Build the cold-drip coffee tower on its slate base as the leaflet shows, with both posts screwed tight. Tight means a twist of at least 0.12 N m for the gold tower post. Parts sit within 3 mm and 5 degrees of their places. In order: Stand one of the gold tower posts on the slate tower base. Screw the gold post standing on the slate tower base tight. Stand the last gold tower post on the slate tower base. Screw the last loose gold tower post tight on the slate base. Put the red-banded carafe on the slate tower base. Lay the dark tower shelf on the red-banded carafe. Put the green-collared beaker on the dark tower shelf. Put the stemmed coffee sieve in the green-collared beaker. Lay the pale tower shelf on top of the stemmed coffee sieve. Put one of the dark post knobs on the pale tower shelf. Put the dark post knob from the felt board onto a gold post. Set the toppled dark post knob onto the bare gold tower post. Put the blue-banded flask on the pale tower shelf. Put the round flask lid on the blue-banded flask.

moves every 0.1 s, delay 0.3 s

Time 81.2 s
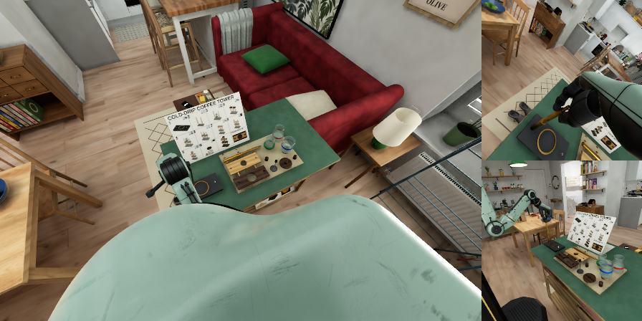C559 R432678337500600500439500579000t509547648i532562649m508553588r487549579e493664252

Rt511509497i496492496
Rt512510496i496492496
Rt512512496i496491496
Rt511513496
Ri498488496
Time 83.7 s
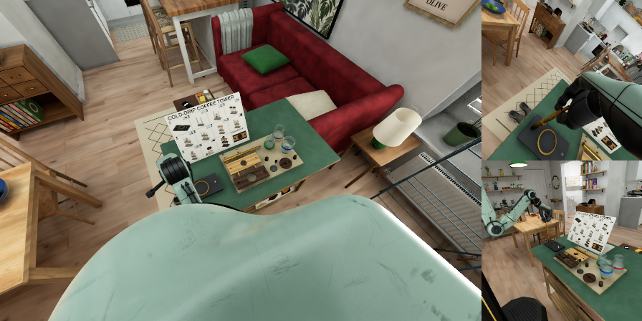C559 R432678337499600500439500579000t515544649i526567650m508553587r487549579e493664252

Rt501498500i498503500
Rt499494500i498506500
hold
Rt494496500i503503500
Rt490501500i509499500
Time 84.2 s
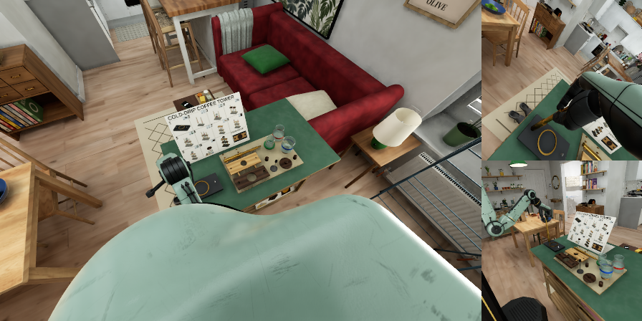C559 R432678337500600500439500579002t522541649i522571651m508553587r487549579e493664252

Rt487505500i512495500
Rt489507500i510493500
Rt496509499i503492499
Rt506511499i497489498
Rt511513498i494487496
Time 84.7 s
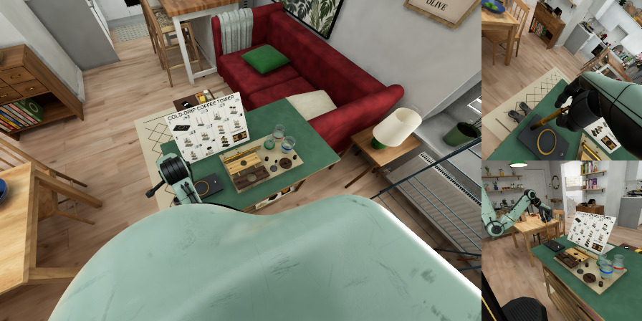C559 R432678337500600500439500579003t509540649i532571651m508553588r487549579e493664252

Rt512508499i495492497
hold
Rt511506498i497494497
Rt510507498i497494497
Rt510508497
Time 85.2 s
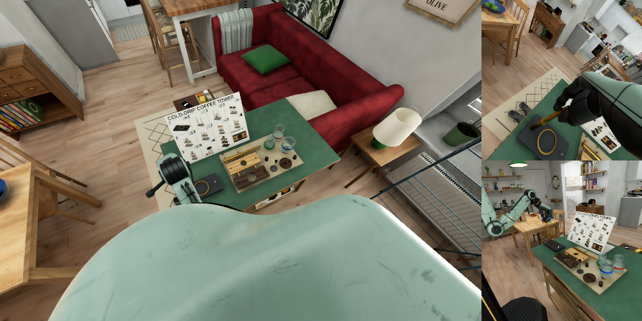C559 R432678337500600500439500579000t511548649i530563650m508553588r487549579e493664252

Rt510509497i496492496
Rt510510496
Ri497490496
Rt507512496i498489496
Rt499498500i497502500
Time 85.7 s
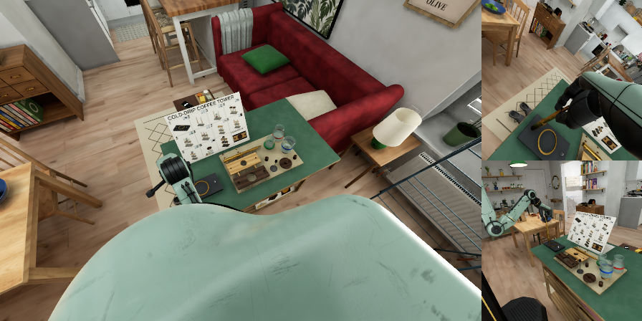C559 R432678337499600500439500579000t516544649i527567650m508553587r487549579e493664252

Rt498496500i499505500
Rt496494500i500506500
Rt496496500i503503500
R500501500t492500500i506500500
Rt490504500i509496500
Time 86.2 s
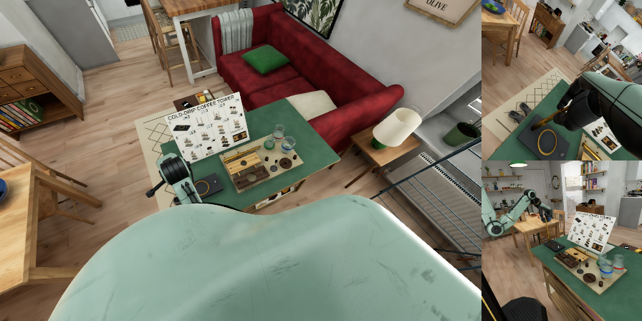C559 R432678337500600500439500579003t519540649i523572650m508553587r487549579e493664252

Rt490507500i509494500
Rt496507499i505493499
Rt503509499i499491498
Rt509512498i494488497
Rt511512498i494488496
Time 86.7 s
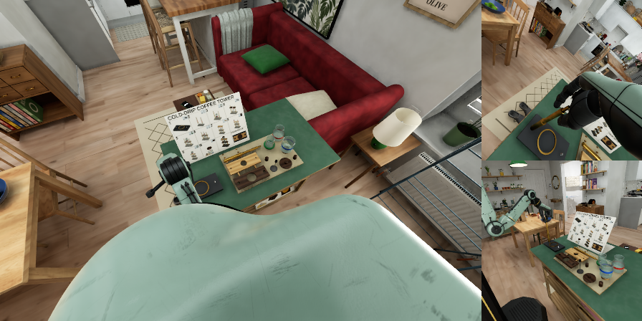C559 R432678337500600500439500579000t506544649i534568650m508553588r487549579e493664252

Rt511507499i496494498
Ri498494498
Rt511507499
hold
R499501500
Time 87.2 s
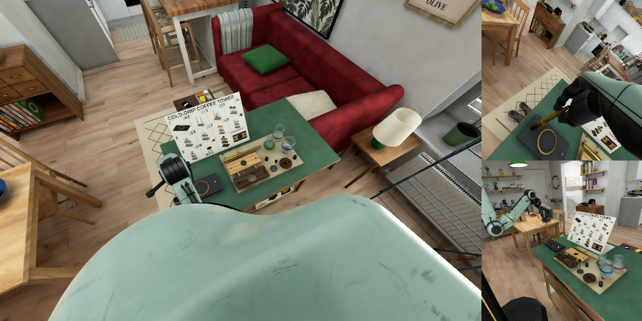C559 R432678337500600500439500579000t509546649i530564650m508553588r487549579e493664252

Ri498493497
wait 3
Rt505509498
Rt499503499i502500499
Rt495498499i504505500
Rt497497500i503506501
Rt502495500i498507501
Rt508494500i493506500
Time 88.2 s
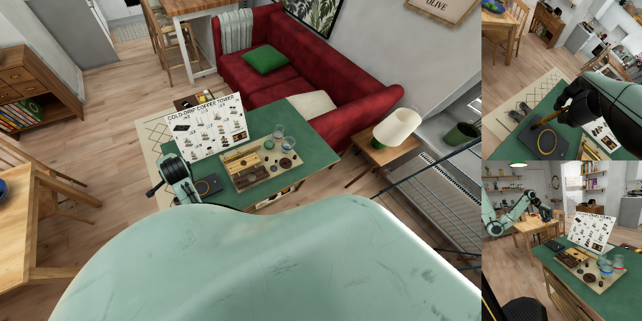C559 R432678337500600500439500579000t509545649i532565649m508553588r487549579e493664252

Rt511494500i490505500
Rt499500500i501500500
Rt501500500i498501500
Rt504499500i496501500m500499502r500500501
Ri494502500
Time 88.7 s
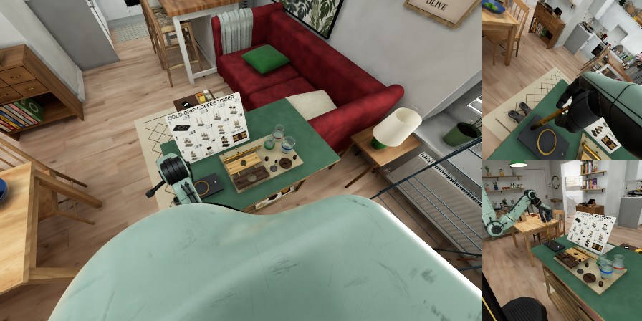C559 R432678337500600500439500579006t516538649i525574650m508553588r487549579e493664252

Rt504506500i496498500
Rt501506500i499495500
Ri500495500
Rt500500499i501494500
Rt500504499i500496499
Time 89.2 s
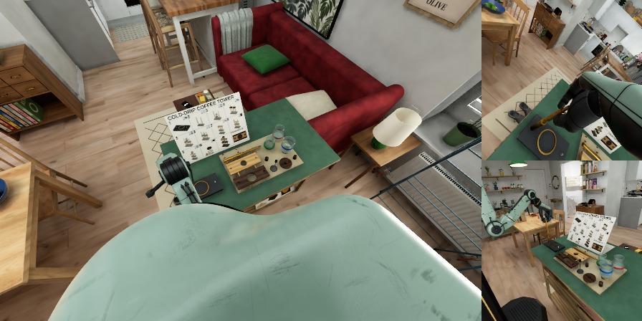C559 R432678337500600500439500579002t519541649i521573650m508552589r487549579e493664252

Rt501509497i501492497m500500498r500500498
Rt502514496i502488495m500500496r500500496
Rt501515496
Rm500500496r500500497
Rt501509498i501492498m500500496r500500497
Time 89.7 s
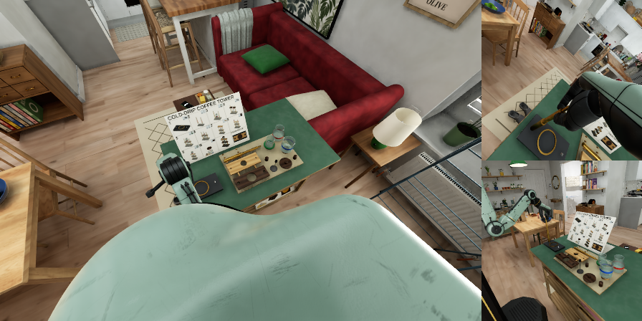C559 R432678337500600500439500579000t519542649i521570650m508552588r487549578e493664252

Rt502510497i502490497m500500496r500500497
Rt502511496i502488496m500500496r500500497
Rt502513496i502487496m500500496r500501497
Rm500500496r500501497
Rt501509497i501492497r500501497
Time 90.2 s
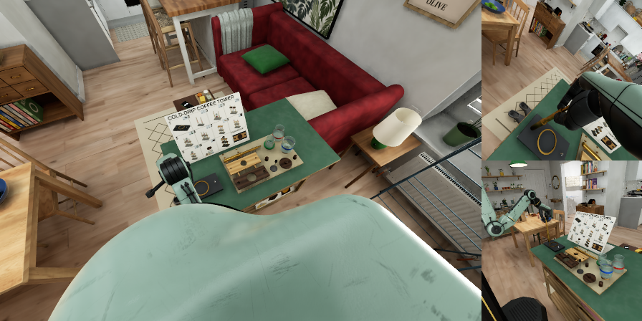C559 R432678337500600500439500579000t519543649i522571650m508552581r487549573e493664252

Rt501510497i501490497m500501498r500501497
Rt501509497i501491497
Rt502506499i501495499m500501499r500501499
Rm500500501r500501501
Rr500500502
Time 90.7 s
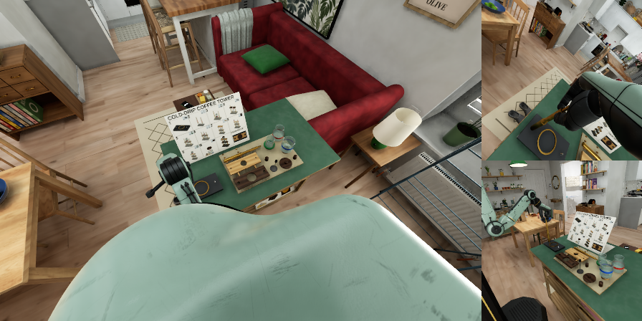C559 R432678337500600500439500579001t519542649i521571650m508554576r487551568e493664252

Rt501507498i501493498
Rt501509497i501491497r499500500
Rt501510497i501490497m500501499
Rt502509497i501492497r500501498
Rt502506498i501495498r500500499
Rm500499501
Rt501508498i501492498m500500501r500500502
Rt499497500i500503500m500500502r500500503
Rt498496500i501504500m500500503r500499503
Rt494497500i505503500m500500503r500499503
Rt490501500i509499500m500500503
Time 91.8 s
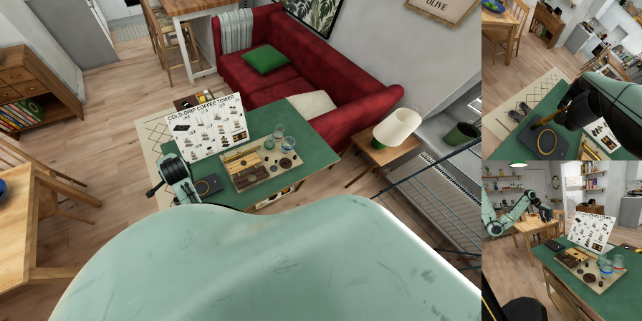C559 R432678337500600500439500579001t519542648i521571650m508554577r486552570e493664252

Rt488506500i511495500r500500502
Rt492508500i508493500m500500502
Rt500509500i502492499m500500502r500500502
Rt508511499i496489498
Rt512512498i494487496
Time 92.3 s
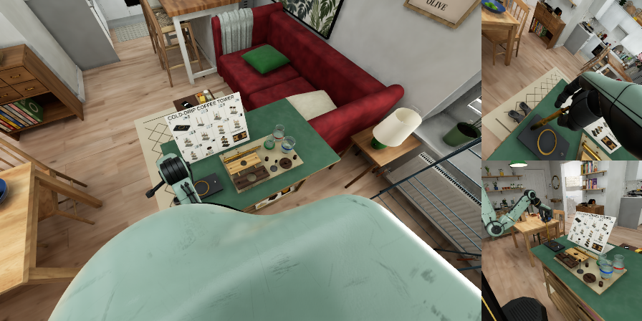C559 R432678337500600500439500579000t506544649i534569650m508554582r486551573e493664252

Rt513508499i496493498m500500501
Ri497494498
Rt510506498i497495497r500500501
Rt511507498i496494497
Rt511509496i496493496
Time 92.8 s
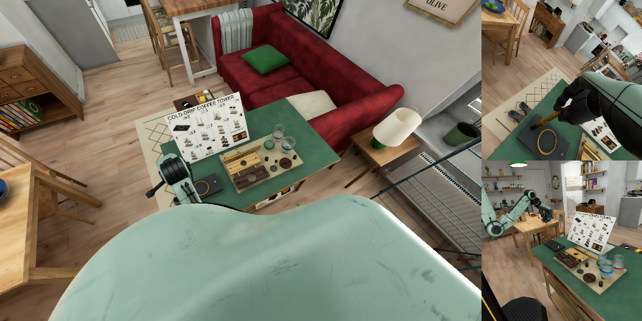C559 R432678337500600500439500579000t511548649i530563650m508554584r486551574e493664252

Rt511510496i496492496
Rt511512496m500500501
Rt511513496
Ri499489497
Rt505498500i497503501
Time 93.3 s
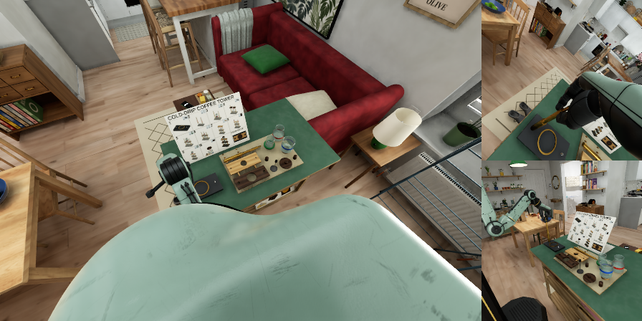C559 R432678337500600500439500579000t514544649i524567650m508554584r486551575e493664252

Rt504496500i497506500
Rt502495500i498506500
Rt497497500i502504500
Rt492500500i508500500
Rt488505500i512496500
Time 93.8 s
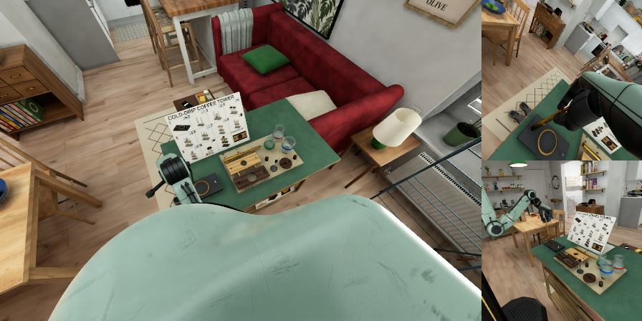C559 R432678337500600500439500579005t520540649i521573650m508554585r486551575e493664252

Rt488508500i511493500
Rt495509499i505492499
Rt504510499i498490498
Rt511512498i494488496
Rt513507499i495492497
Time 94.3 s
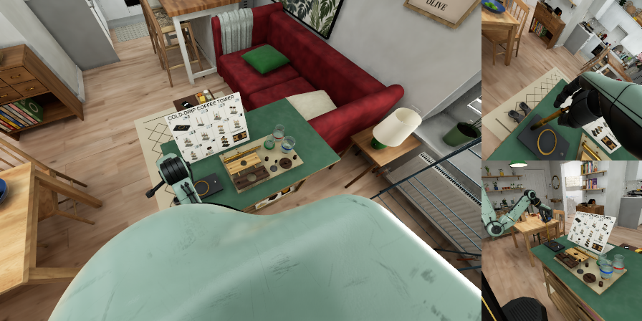C559 R432678337500600500439500579000t505545649i535568650m508554585r486551575e493664252

Ri497495498
Ri497495498
Rt512507498
Ri496494497
Rt513510497i496493497
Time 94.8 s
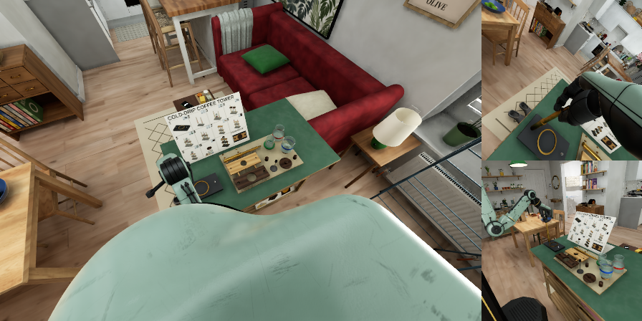C559 R432678337500600500439500579000t509549648i530563649m508554585r486551575e493664252

Rt513511496i496493496
Rt514512496i497492497
hold
Rt508514496
Rt502507497i499496498
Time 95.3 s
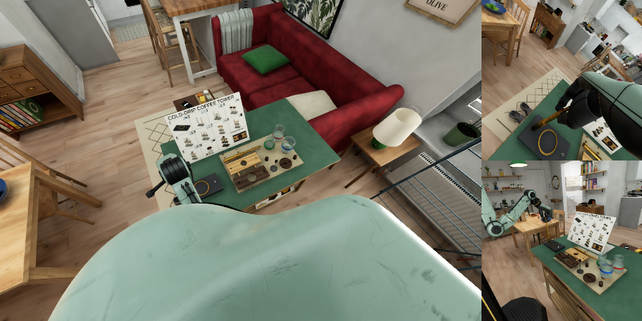C559 R432678336499600500439500579000t511544648i525565649m508554583r486551575e493664252

Rt499497499i498505500
Rt498493500i497510501
hold
Ri499504500
Rt499498500i501501500
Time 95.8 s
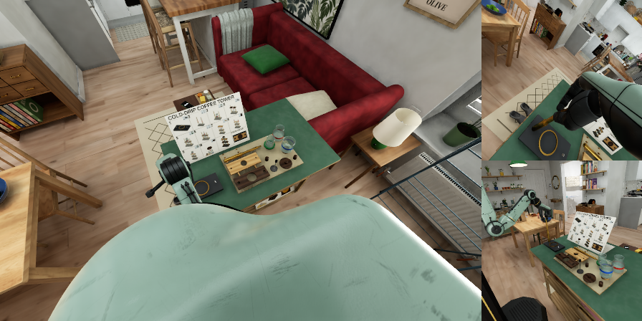C559 R432678337500600500439500579001t522542648i522571650m508554584r486551575e493664252

Rt499499500
Rt500501500i499500500
Rt500499500i499500500m500500502r500499502
Rr501498504
Rm499500503
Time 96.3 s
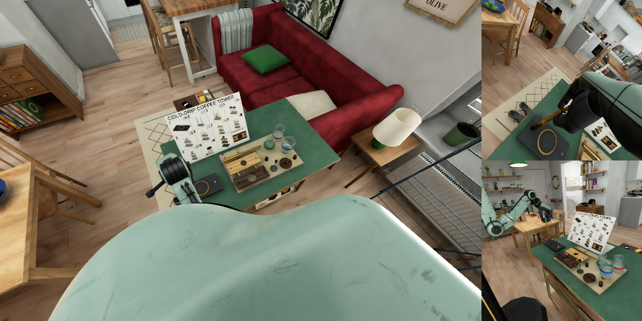C559 R432678337500600500439500579007t520538648i521575650m508554585r486551575e493664252

Rt500498501i500503501m499500503
Rt499487503i501509502m499500518r500500501
Rt500472503i504533502m498518545
Rt500458499i506540500m498546557
Rt501466497i506529499m499563541
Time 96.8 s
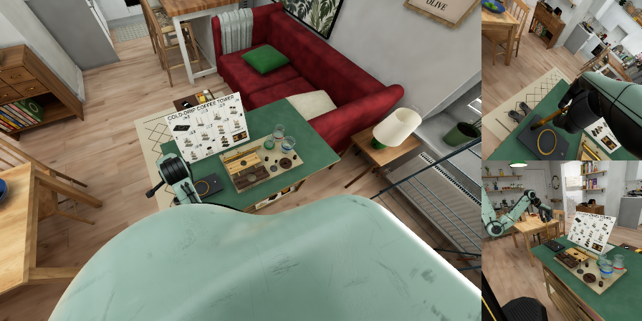C559 R432678337500600500439500579013t519534650i521579651m507553591r487549579e493664252

Ri506517497m502548517
Rt500490497i504510497
Rm502514500
hold
Rt500499500
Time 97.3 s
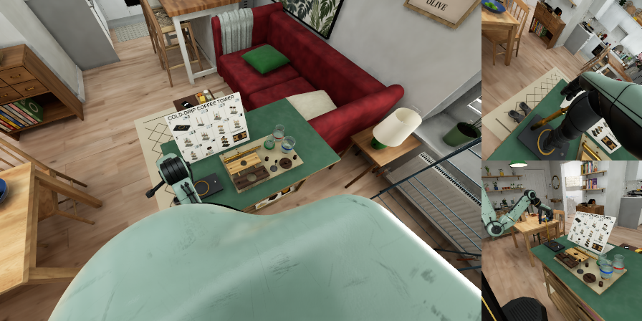C559 R432678337500600500439500579110t520490648i530622650m507617650r487549580e493664252

Rt500507502i500496501m500499500
R501501501498499503500t500511502i500492501m500494500
R502501501495498505500t500513501i500489501m500491500
R502502502494497507500t500512500i500490500m500490500
R502504503493496509500t500510500i500490500m500489500
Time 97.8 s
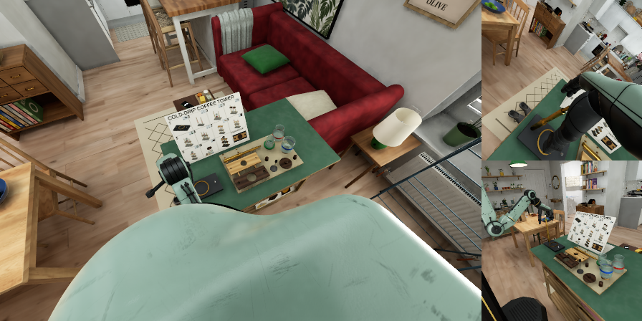C559 R432678337498600499439500579109t519493649i530621650m508623650r487549580e493664252

R502506502492496509500t500509500i500490500m500489500
R502507502492496509500t500510500i500490500m500489500
R502508502493496509500t500510500i500489500m500489500
R502509502493496508500t500510500i500489500m500489500
R502511502492496508500t500509500i500489500m500489500
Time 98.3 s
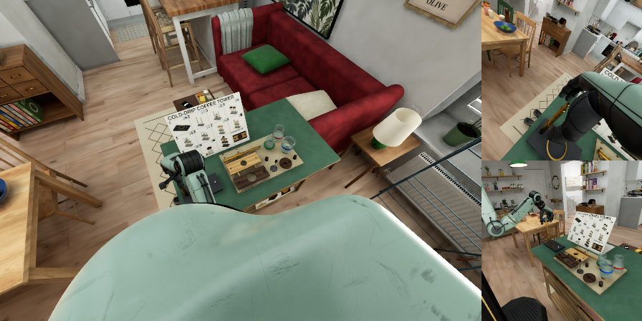C559 R432680337485598486434501575078t519509649i530605650m508608650r487549580e493663254

R501512502492496508500t500508500i500489500m500489500
R501513502492496508500t500509500i500489500m500489500
R502515502492496508500t500509500i500494500m500494500
R501520502493495506500t500503500i500496500m500494500
R500525501495493504500t500503500
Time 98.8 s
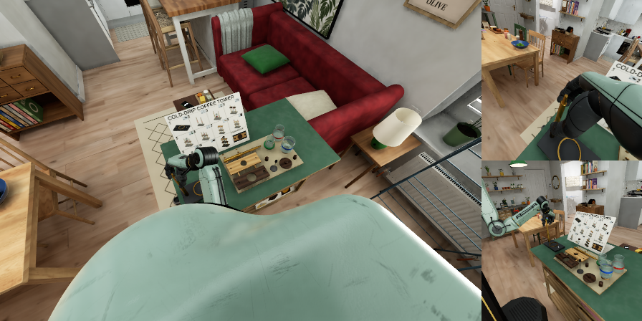C559 R432686337471591470427500569046t519523649i530588650m508590650r487549580e493663257

R500529501497492502500t500504499i500496499m500496499r500500499
R500531501499492501500t500501500i500499500m500499500r500499500
R499527501500494500500t500501500
R499520500501496500500t500499500r500500501
R500511499
